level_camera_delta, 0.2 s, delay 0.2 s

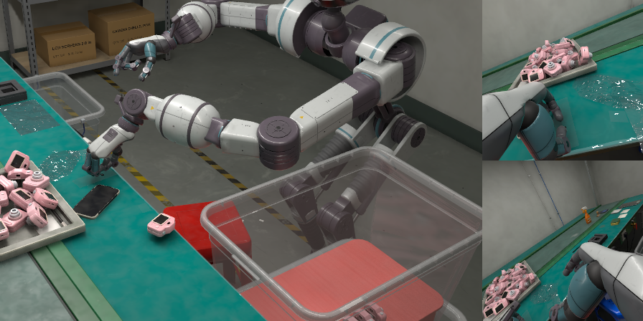R -318 889 1952, -27 55 -79, -95 0 33, 46, tips 21 13 154, 22 103 155, 8 54 93. L -373 1103 1684, -12 99 11, 66 0 75, 3, tips 24 -41 133, 27 -75 135, 9 -54 93. Camera 1114, 3 52 85, 100 -5 0

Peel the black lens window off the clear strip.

R500500500t499500500i500500500m500499500 L500505501500500500499t500500500i500500500m500500500
